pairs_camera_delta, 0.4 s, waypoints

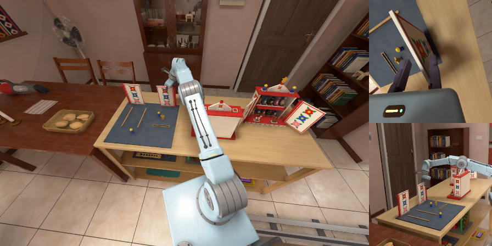R -118 -272 925, -42 46 78, 35 -71 61, 41. Base. Head -19 49. Camera 710, 0 -66 -76

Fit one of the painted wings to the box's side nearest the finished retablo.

position x=+0 y=+1 z=+0 grip=-40 | base forward=+0 left=+0 turn_left=+0.0
